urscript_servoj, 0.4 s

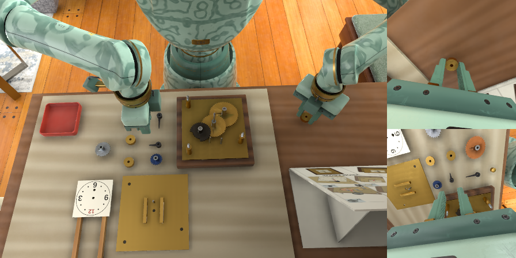R joints 121 33 -101 102 -111 103 124, 524 -137 143, -1 -1 -100, -100 -1 1, 26. L joints 80 62 -70 120 -140 113 156, 461 280 38, 1 0 -100, 68 73 1, 26. Torso joints 189. Base. Camera 818 -17 706, -44 -2 -90, 2 100 -3
servoj([2.1053, 0.5790, -1.7630, 1.7795, -1.9286, 1.8006, 2.1664]) # right
rq_move(195) # right
servoj([1.3909, 1.0772, -1.2300, 2.1022, -2.4432, 1.9785, 2.7195]) # left
rq_move(195) # left
set_torso([0.189])
set_base([0.000, 0.000, 0.0000])

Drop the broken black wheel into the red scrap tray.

servoj([2.0631, 0.3346, -1.7154, 1.6870, -1.9338, 1.7887, 2.3389]) # right
servoj([1.3900, 1.0773, -1.2296, 2.1019, -2.4424, 1.9774, 2.7196]) # left
rq_move(255) # left
set_base([0.000, 0.000, 0.0003])
